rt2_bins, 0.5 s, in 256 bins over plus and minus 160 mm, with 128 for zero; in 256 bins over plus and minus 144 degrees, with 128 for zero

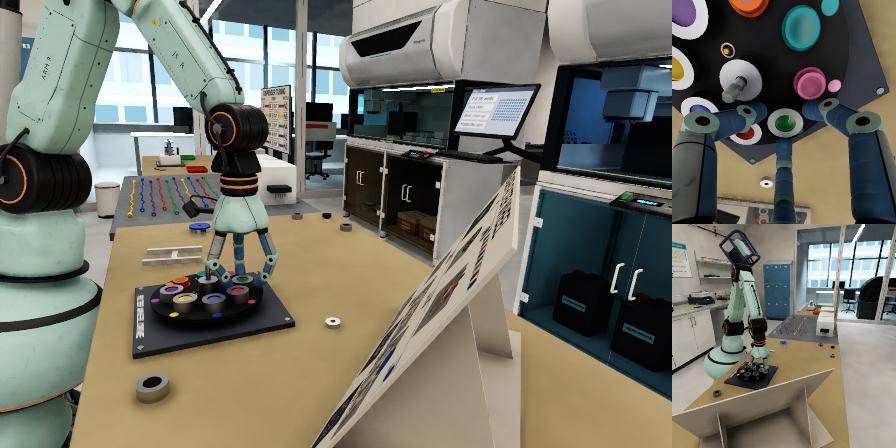R 205 -299 49, 1 0 -100, 99 15 1, 40, tips 0 -27 146, 25 14 146, -24 14 146. Base. Camera -86 -878 328, 63 73 -27, 76 -65 4

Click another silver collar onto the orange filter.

0 159 159 153 128 128 127 168 128 124 128 130 129 129 126 129 128 128 128 128
